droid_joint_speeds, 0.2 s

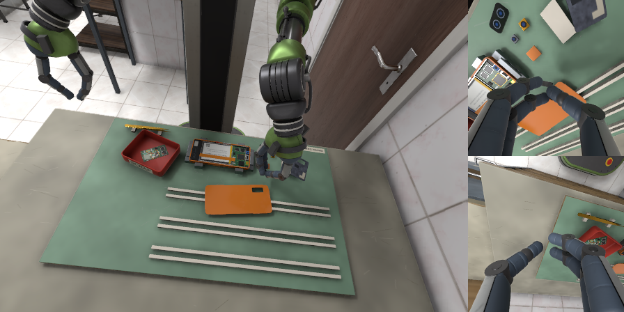R joints 8 -24 118 -32 -66 -105, 383 -301 980, 25 8 -97, -32 95 0, 8, tips 0 -13 145, 12 12 147, -12 12 147. L joints -9 -3 89 -29 -60 -120, 493 187 905, 2 -10 -99, 76 65 -5, 0, tips 0 9 144, 12 -13 148, -12 -2 144. Torso joints 827. Base. Camera 797 59 1388, -57 7 -82, -6 99 13

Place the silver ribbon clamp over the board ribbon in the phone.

[0.00, 0.00, 0.00, 0.00, 0.00, 0.00, 0.94, 0.000, 0.000, 0.000, 0.000, 0.000, 0.000, 0.000, 0.000, 0.000, -0.15, -0.11, 0.12, 0.25, 0.19, -0.54, 1.00, 0.000, 0.000, 0.000, 0.000, 0.000, 0.000, 0.000, 0.000, 0.000, 0.000, 0.000, 0.000, 0.00]
